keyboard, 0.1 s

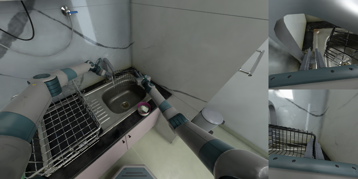R 17 558 780, -43 0 90, 90 0 43, 5. L -229 593 776, 46 71 53, 75 0 -66, 18. Base. Head 0 46. Camera 1529, 0 72 69, 100 0 0

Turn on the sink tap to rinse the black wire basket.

R> x5
